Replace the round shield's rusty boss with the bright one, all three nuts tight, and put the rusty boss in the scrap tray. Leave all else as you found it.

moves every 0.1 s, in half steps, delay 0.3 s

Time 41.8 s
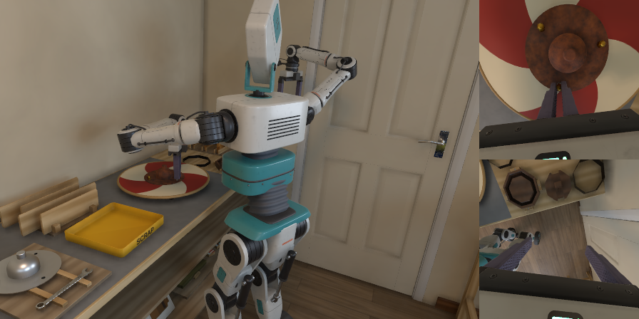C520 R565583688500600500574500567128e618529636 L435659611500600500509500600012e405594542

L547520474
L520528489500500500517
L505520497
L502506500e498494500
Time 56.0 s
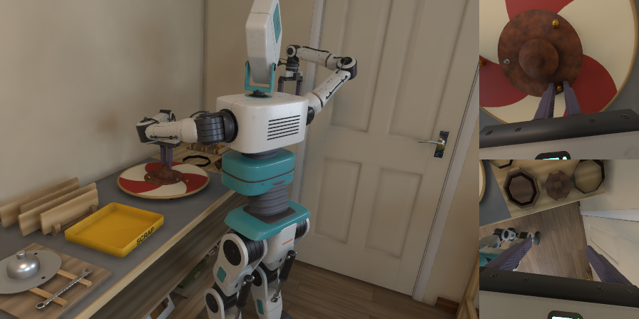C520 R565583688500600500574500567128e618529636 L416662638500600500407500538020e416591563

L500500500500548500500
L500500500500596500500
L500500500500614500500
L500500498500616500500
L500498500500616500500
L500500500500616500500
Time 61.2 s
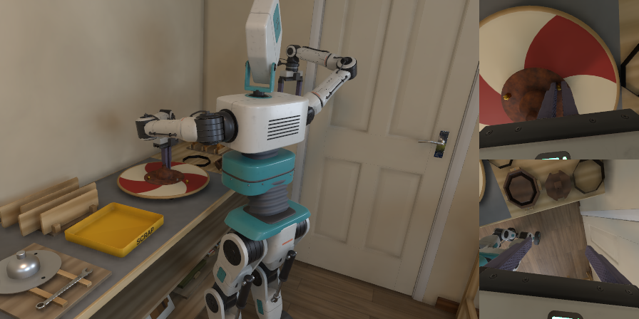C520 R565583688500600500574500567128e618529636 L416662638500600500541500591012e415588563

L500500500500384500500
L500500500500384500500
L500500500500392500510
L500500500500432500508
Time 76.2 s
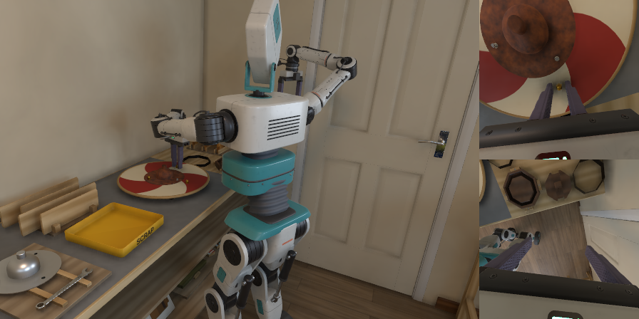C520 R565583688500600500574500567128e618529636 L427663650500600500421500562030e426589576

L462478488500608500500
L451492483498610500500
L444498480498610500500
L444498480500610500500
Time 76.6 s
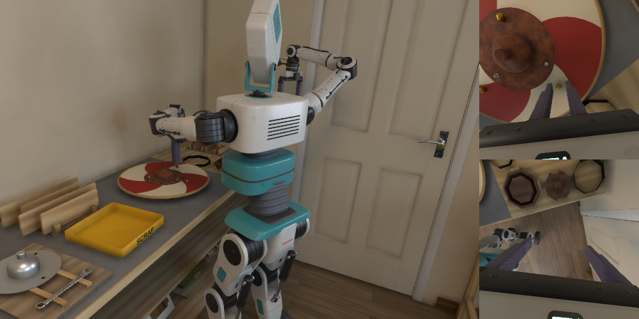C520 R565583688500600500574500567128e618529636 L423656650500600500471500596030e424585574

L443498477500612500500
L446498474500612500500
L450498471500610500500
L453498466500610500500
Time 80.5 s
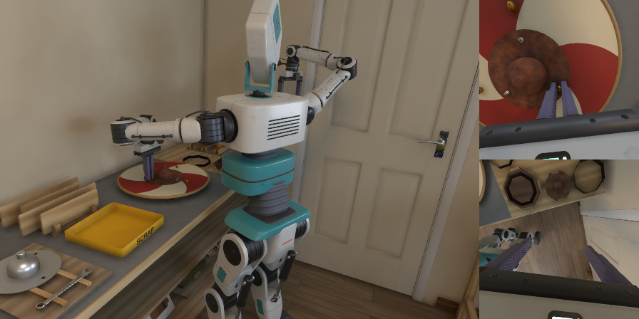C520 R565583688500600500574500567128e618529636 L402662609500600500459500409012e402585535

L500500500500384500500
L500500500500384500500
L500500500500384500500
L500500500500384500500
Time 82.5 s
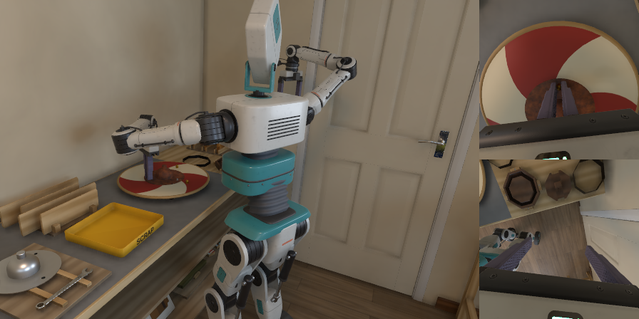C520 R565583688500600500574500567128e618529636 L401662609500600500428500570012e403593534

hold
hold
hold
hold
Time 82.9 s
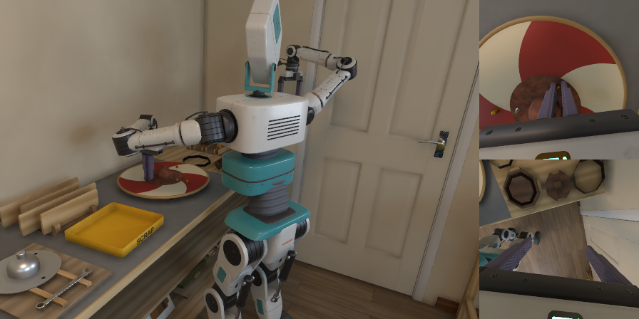C520 R565583688500600500574500567128e618529636 L401662609500600500406500535020e404594535

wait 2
L500498500500548500500
L500498500500596500500
L500500500500614500500
L500502500500616500500
L500500500500616500500
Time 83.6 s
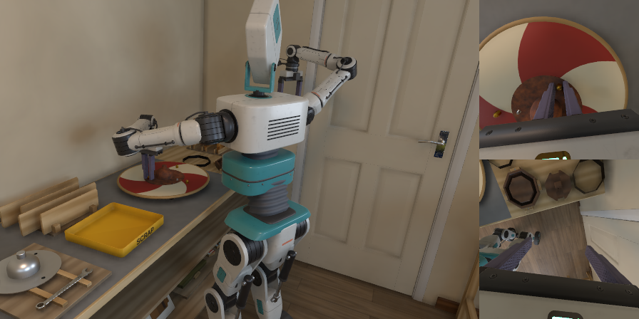C520 R565583688500600500574500567128e618529636 L401662609500600500418500557020e403593534

L500500500500616500500
L500500500500616500500
L500500500500616500500
L500500500500616500500
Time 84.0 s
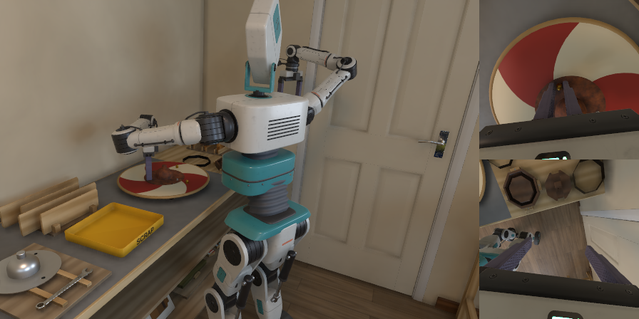C520 R565583688500600500574500567128e618529636 L401662609500600500490500600020e403592534

L500500500500616500500
L500500500500616500500
L500500500500616500500
L500500500500614500500e498488499
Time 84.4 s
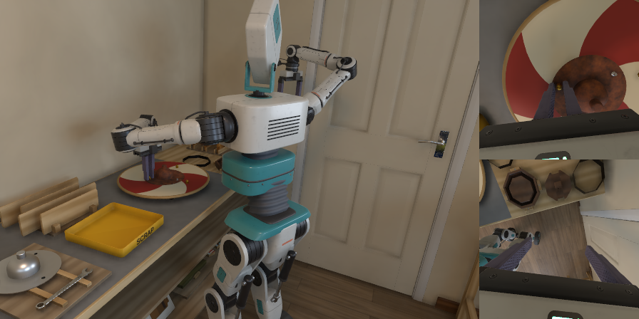C520 R565583688500600500574500567128e618529636 L401662609500600500562500579020e403590534

L500500500500614500500
L500500500500616500500
L500500500500616500500
L500500500500616500500
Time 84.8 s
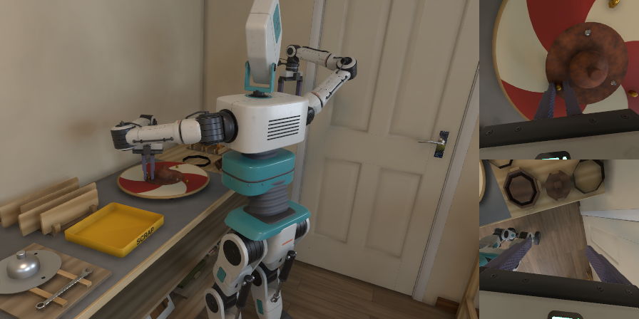C520 R565583688500600500574500567128e618529636 L402662609500600500600500504020e402589534

L500500500500616500500
L500500500500616500500
L500500500500616500500
L500500500498616500500
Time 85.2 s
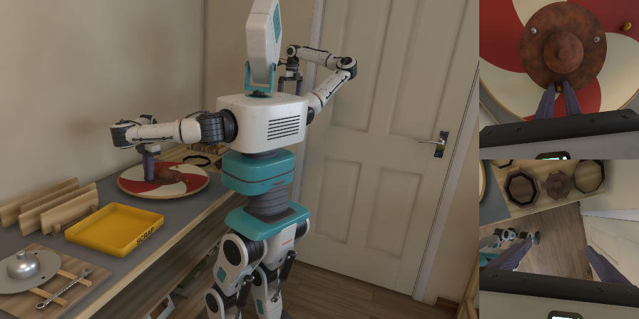C520 R565583688500600500574500567128e618529636 L402662609500600500567500426020e402587534

L500500500498616500500
L500500500500616500500
L500500500500608500480
L500500500500568500500
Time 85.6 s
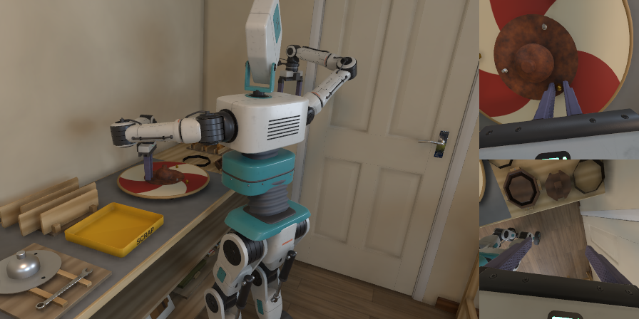C520 R565583688500600500574500567128e618529636 L401662609500600500486500401020e402586535

L500500500500524500500
hold
hold
hold
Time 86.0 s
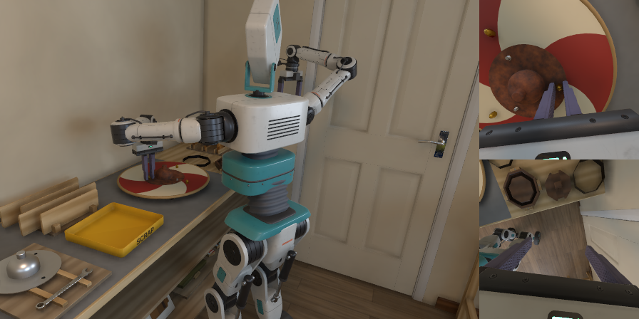C520 R565583688500600500574500567128e618529636 L402662609500600500424500435012e402585535

L500500500500452500500
L500500500500402500500e500498498
L500500500500386500500
L500500500500386500500
L500500500500384500500
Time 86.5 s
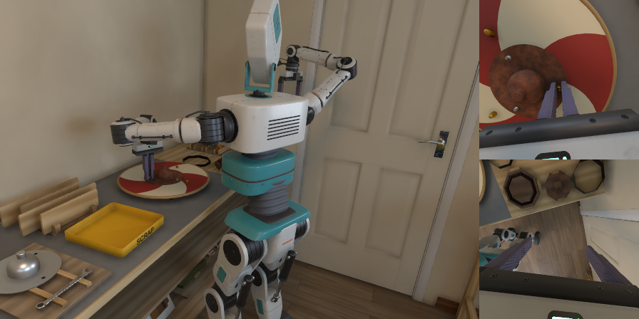C520 R565583688500600500574500567128e618529636 L402662609500600500441500419012e402585535

L500500500500384500500
L500500500500384500500
L500500500500384500500
L500498500500384500500
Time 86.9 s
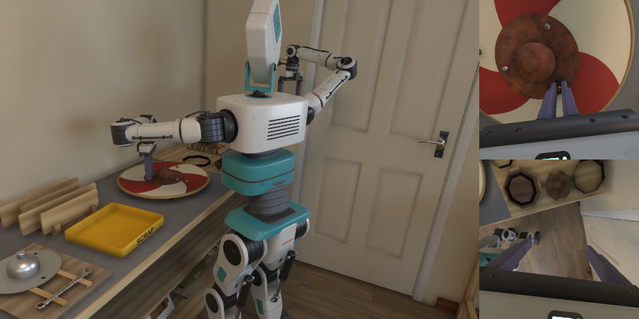C520 R565583688500600500574500567128e618529636 L402662609500600500513500401012e402586535

L500498498500384500500
L500498498500384500500
L500498498500384500500
L500498498500384500500e500500500
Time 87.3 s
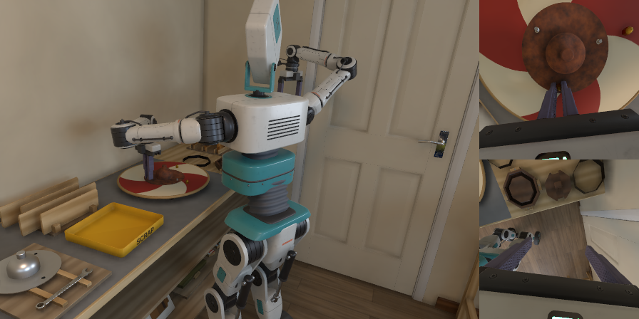C520 R565583688500600500574500567128e618529636 L402662610500600500584500446012e402588535

L500498498500384500500
L501498498500384500500
L502498500500384500500
L502498500500384500500
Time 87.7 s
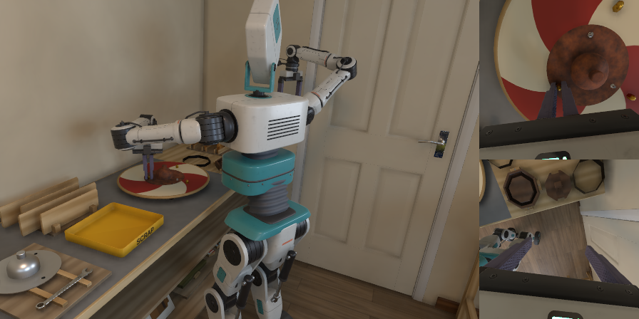C520 R565583689500600500574500567128e618529636 L401662610500600500596500530012e402589535

L502498500500384500500
L502498500500384500500
L502498500500384500500
L502498500500384500500
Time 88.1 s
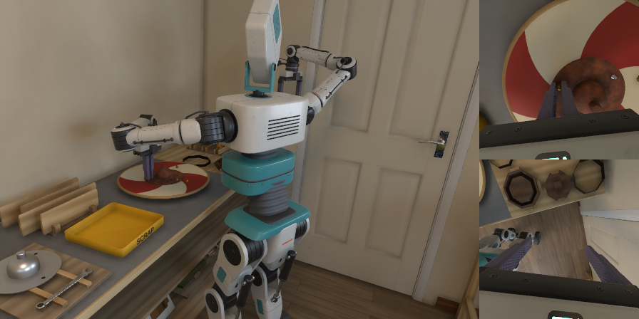C520 R565583688500600500574500567128e618529636 L401662609500600500528500596012e403591535

L502498500500384500500
L502498500502384500500
L502498501502392500510e500502500
L500498502500432500508
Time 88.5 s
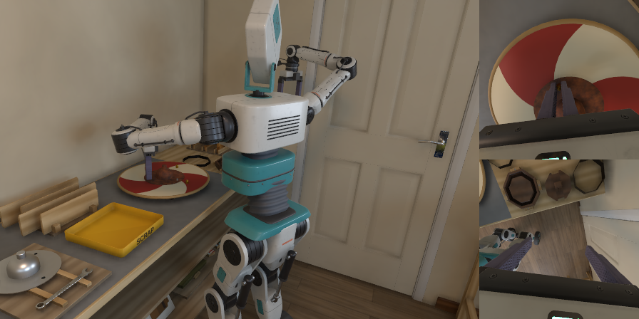C520 R565583688500600500574500567128e618529636 L401662609500600500445500583012e403593534

hold
L500500500
hold
L500502498500500500500
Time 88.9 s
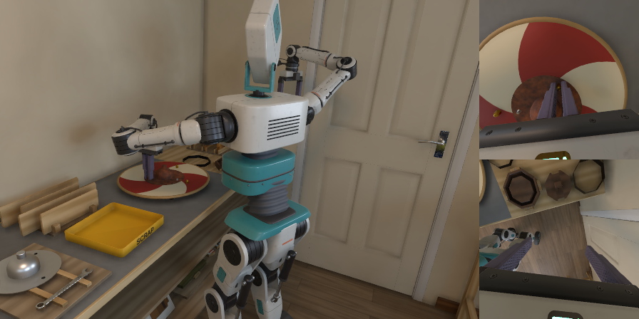C520 R565583688500600500574500567128e618529636 L401662609500600500407500536016e403594534

L500500500
hold
hold
hold
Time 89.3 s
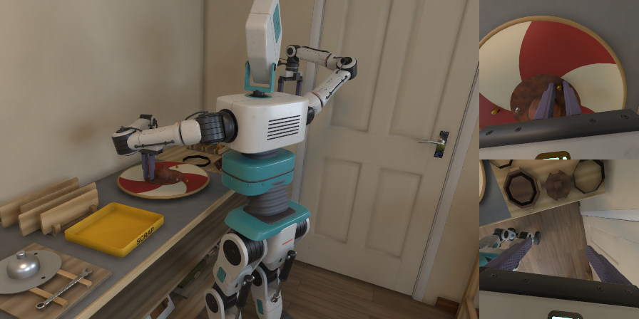C520 R565583688500600500574500567128e618529636 L401662609500600500406500535020e403594534

hold
L500500500500548500500
L500500500500598500500
L500500500500614500500
L500500500500614500500
L500500500500616500500
L500500500500616500500
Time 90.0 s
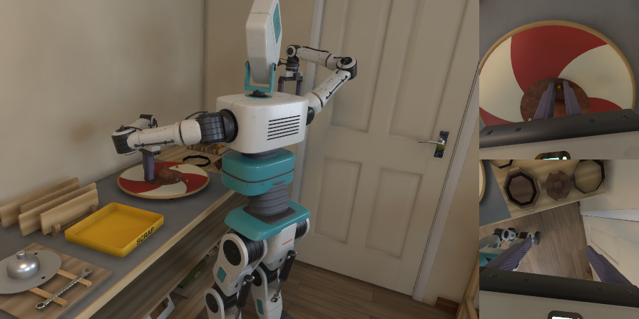C520 R565583688500600500574500567128e618529636 L402662609500600500440500580020e403592534

L500500500500616500500
L500500500500616500500
L500498500500616500500
L500500500500616500500
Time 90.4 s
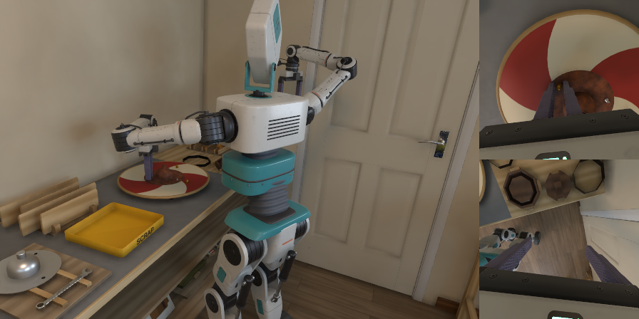C520 R565583688500600500574500567128e618529636 L402662609500600500512500599020e403591535

L500500500500616500500
L500500500500616500500
L500500500500616500500
L500500500500616500500
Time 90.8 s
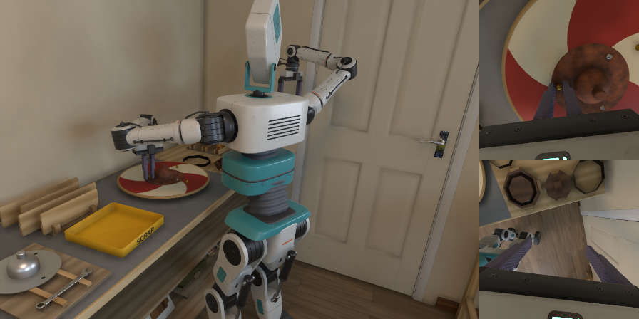C520 R565583688500600500574500567128e618529636 L402662609500600500584500555020e402590535

L500500500500616500500
L500500500500616500500
L500500500500616500500
L500500500500616500500
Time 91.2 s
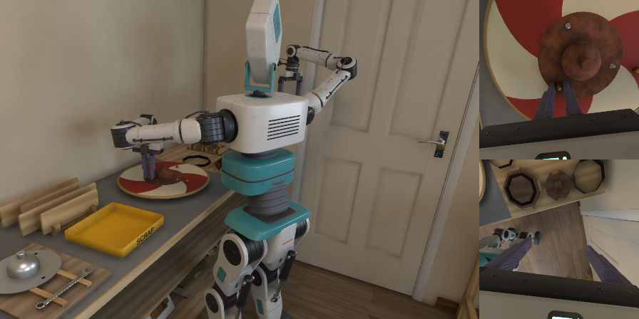C520 R565583688500600500574500567128e618529636 L402662609500600500596500471020e402588535

L500500500500616500500
L500500500500616500500
L500500500500616500500e499488502
L500500498498616500500
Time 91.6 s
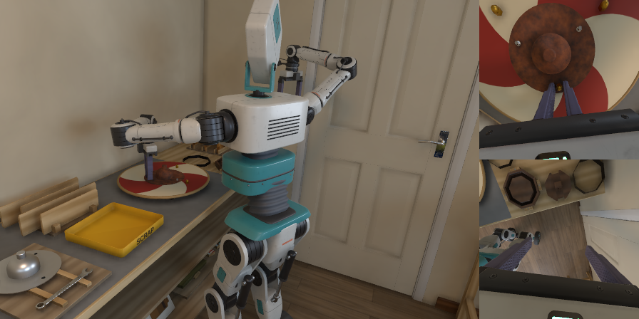C520 R565583688500600500574500567128e618529636 L402662609500600500529500404020e402587534

L498498500500616500500
L500500500500608500480
L500500500500566500500
L500500500500524500500
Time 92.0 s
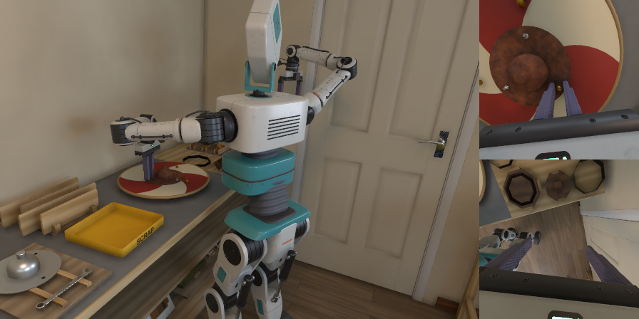C520 R565583688500600500574500567128e618528636 L402662609500600500455500411020e402585535

hold
hold
hold
hold
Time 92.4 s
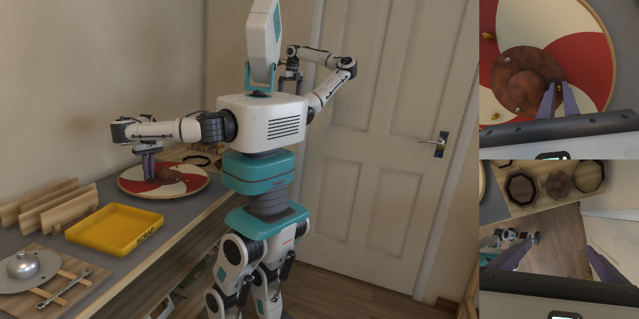C520 R565583688500600500574500567128e618529636 L401662609500600500423500437012e402585535

hold
L500500500500450500500
L500500500500402500500
L500500500500386500500
L500500500500386500500
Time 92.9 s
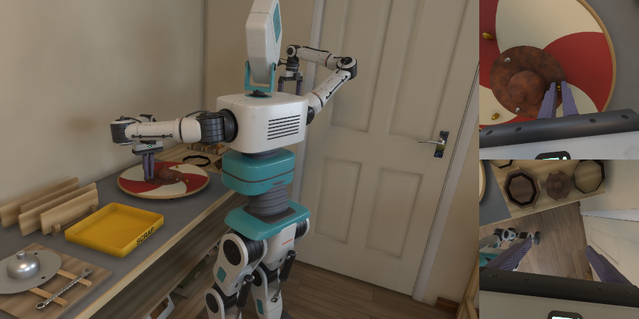C520 R565583688500600500574500567128e618529636 L401662609500600500423500436012e402585535

L500500500500384500500
L500500500500384500500
L500500500500384500500
L500500500500384500500e500500498
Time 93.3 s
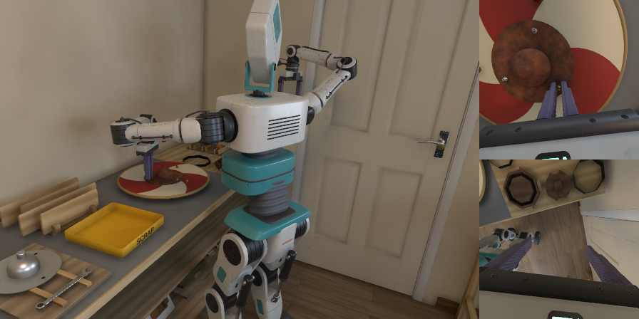C520 R565583688500600500574500567128e618529636 L401661609500600500502500400012e402586535

L500500500502384500500
L500500500502384500500
L500500500500384500500
L500500500500384500500
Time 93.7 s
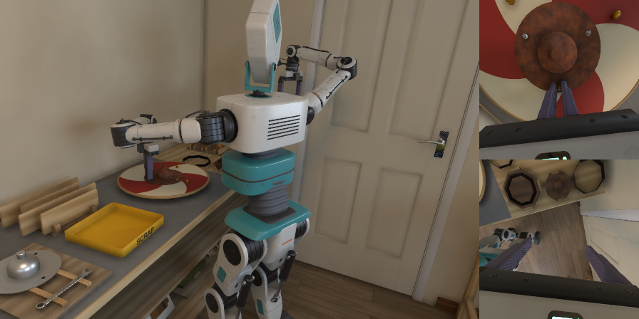C520 R565583688500600500574500567128e618529636 L401661609500600500578500437012e402587535

L500500500502384500500
L500500500500384500500
L500500500500384500500
L500500500500384500500
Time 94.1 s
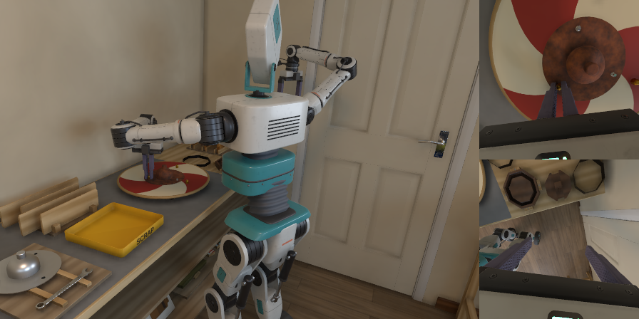C520 R565583688500600500574500567128e618529636 L401661609500600500598500519012e402589535

L500500500500384500500
L500500500500384500500
L500500500500384500500e501504498
L500500500500384500500
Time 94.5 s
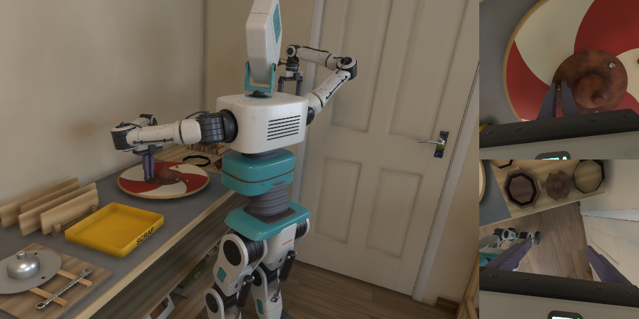C520 R565583688500600500574500567128e618529636 L401661609500600500557500582012e403590535

L500500500500384500500
L500500500500384500500
L500500500500384500500
L500500500500392500510
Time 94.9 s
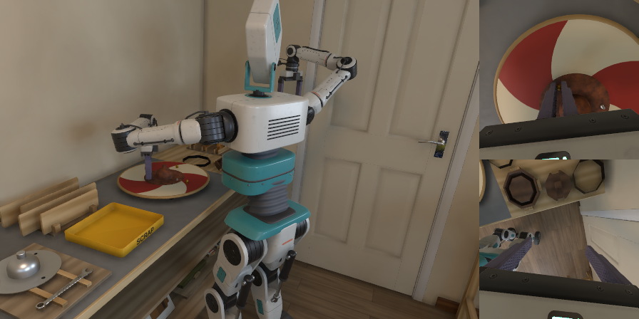C520 R565583688500600500574500567128e618529636 L401661609500600500464500593012e403592535

L500500500500434500508
L500500500500476500500
hold
hold
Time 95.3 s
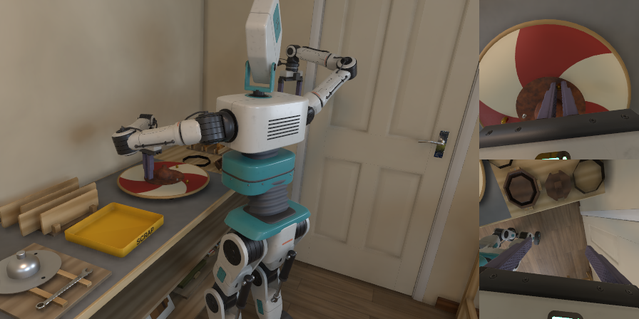C520 R565583688500600500574500567128e618529636 L401661609500600500410500544012e403594534

hold
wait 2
L500500500500548500500
L500500500500598500500
L500500500500616500500
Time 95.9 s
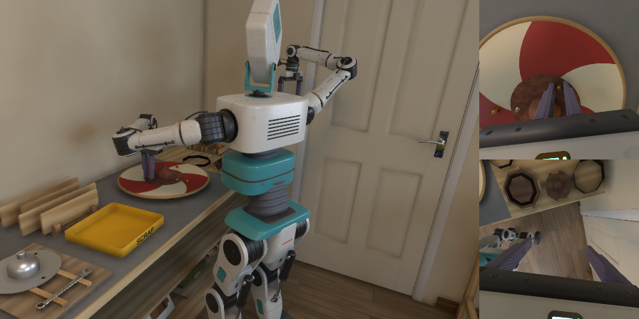C520 R565583688500600500574500567128e618529636 L401661609500600500406500535020e404594534

L500500500500616500500
L500500500500616500500
L500500500500616500500e496484499
L500500500500616500500
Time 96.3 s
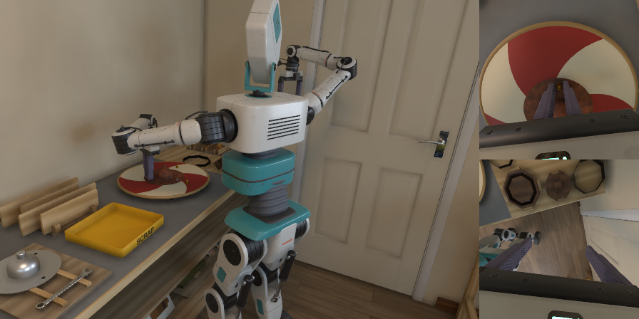C520 R565583688500600500574500567128e618529636 L402661609500600500440500580020e403593534

L500498500500616500500
L500500500500616500500
L500500500500614500500
L500500500500614500500
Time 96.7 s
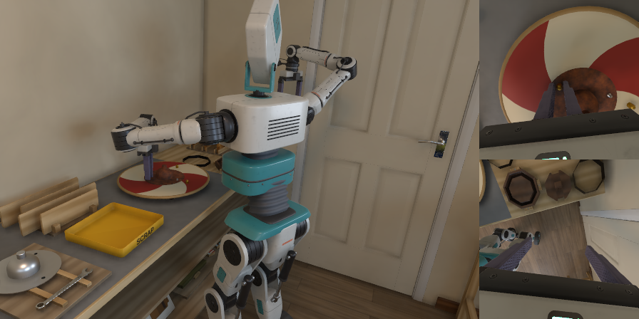C520 R565583688500600500574500567128e618529636 L401661609500600500533500594020e402590535

L500500500500616500500
L500500500500616500500
L500500500500616500500
L500500500500616500500
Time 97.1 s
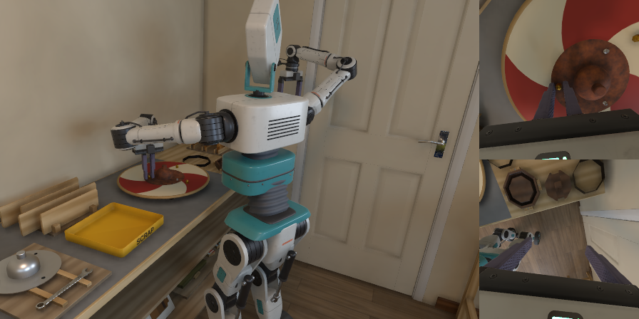C520 R565583688500600500574500567128e618529636 L402661609500600500593500536020e402588535

L500500500500616500500
L500500500500616500500
L500500500500616500500
L500500500500616500500
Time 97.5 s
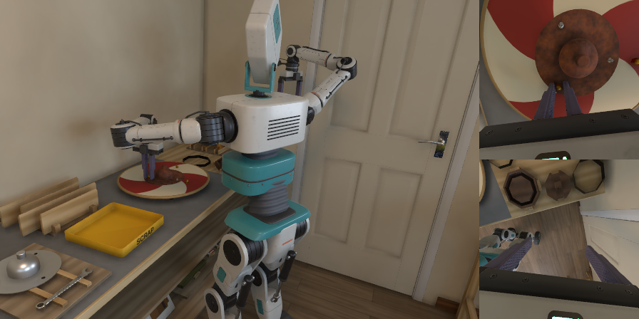C520 R565583688500600500574500567128e618529636 L402661609500600500592500461020e402587534

L500500500500616500500
L500500500498616500500
L500500500498616500500
L500500500500616500500
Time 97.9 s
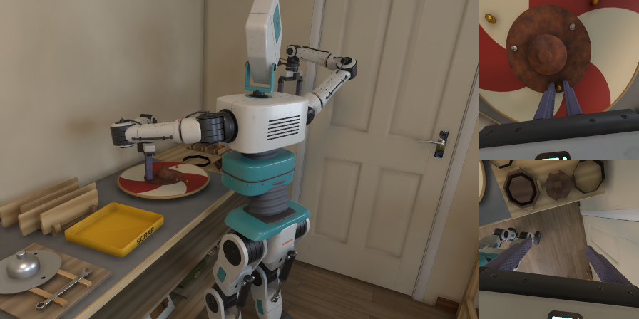C520 R565583688500600500574500567128e618529636 L402661609500600501519501402020e402586534

L498500500500608500480
L500500500500568500500e499490504
L500500500
hold
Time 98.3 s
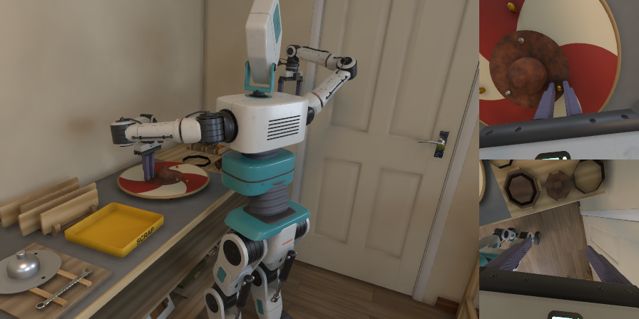C520 R565583688500600500574500567128e618529636 L402661609500600500445500416020e402585535

L500500500500500500500
hold
hold
hold
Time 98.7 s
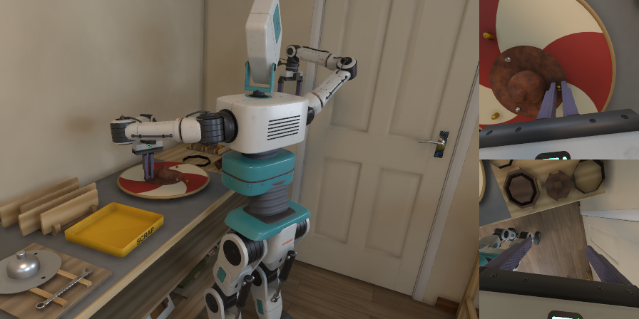C520 R565583688500600500574500567128e618529636 L401661609500600500423500436012e401584535

L500500500500452500500
L500500500500402500500
L500500500500386500500
L500500500500384500500
L500500500500384500500
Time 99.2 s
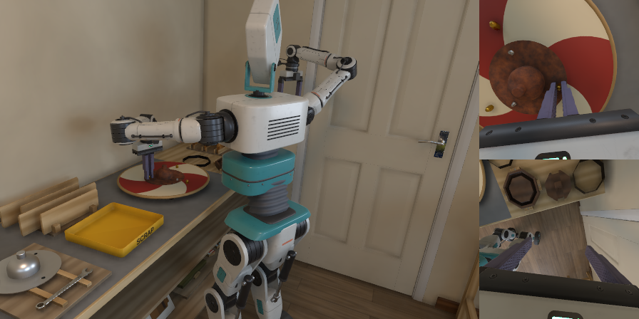C520 R565583688500600500574500567128e618529636 L401661609500600500450500413012e402585535

L500500500500384500500
L500500500500384500500
L500500500502384500500
L500500500502384500500
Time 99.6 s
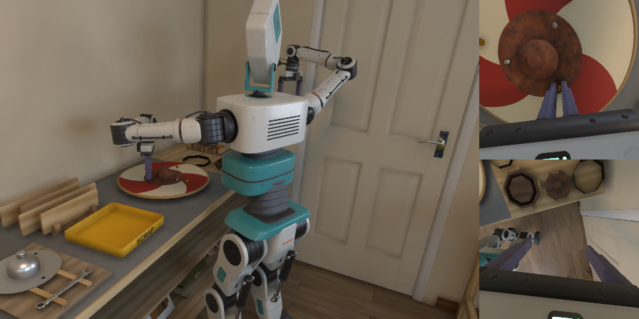C520 R565583688500600500574500567128e618529636 L401661609500600500534500406012e402586535

L500500500500384500500
L500500500500384500500
L500500500500384500500e500500500
L500500500500384500500
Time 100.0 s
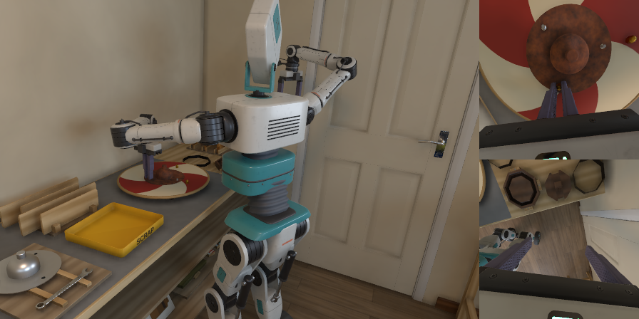C520 R565583688500600500574500567128e618529636 L401661609500600500594500466012e402588535

L500500500500384500500
L500500500500384500500
L500500500500384500500
L500500500500384500500
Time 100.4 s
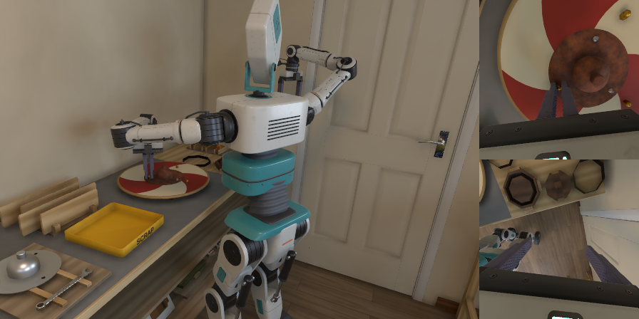C520 R565583688500600500574500567128e618529636 L401661609500600500592500540012e402588535

L500500500500384500500
L500500500500384500500
L500500500500384500500
L500500500500384500500
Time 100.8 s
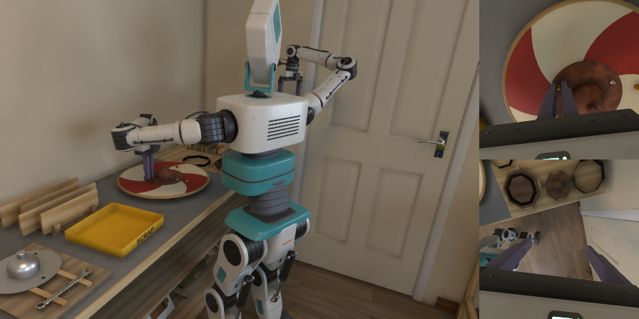C520 R565583688500600500574500567128e618529636 L401661609500600500528500596012e402590535

L500500500500384500500
L500500500500384500500
L500500500500392500510e501504498
L500500500500434500508
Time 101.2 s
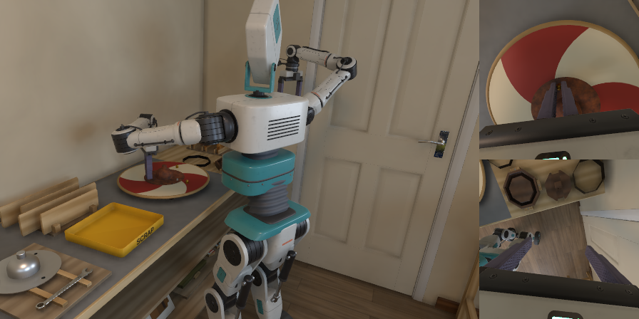C520 R565583688500600500574500567128e618529636 L401661609500600500436500577012e403593535

L500500500500476500500
hold
hold
hold
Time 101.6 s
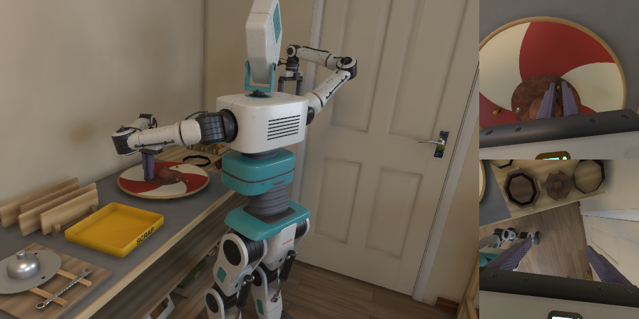C520 R565583688500600500574500567128e618529636 L401661609500600500406500535022e403593534

hold
hold
L500500500500548500500
L500500500500598500500
L500500500500616500500
